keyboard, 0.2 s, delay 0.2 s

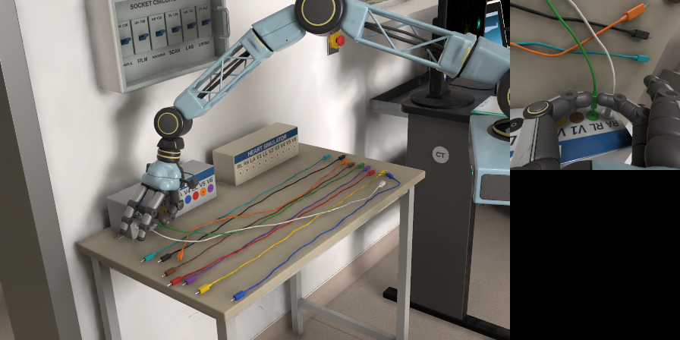R -301 764 1500, -23 96 -19, -54 -28 -79, 4, tips 0 -16 158, 30 93 177, 0 12 160, -30 93 177. Base. Camera 799, -2 38 92, 100 6 0

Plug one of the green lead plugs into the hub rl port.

> a3 r1 w2 x4
